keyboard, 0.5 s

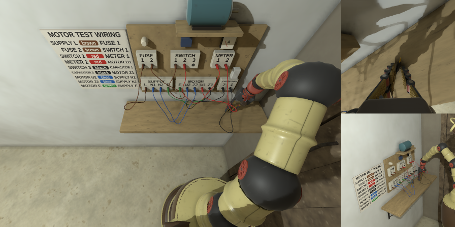R 397 720 559, -21 97 11, 86 24 -46, 18. Base. Camera 743, 0 81 59, 100 0 0

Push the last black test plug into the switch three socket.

> f1 x18
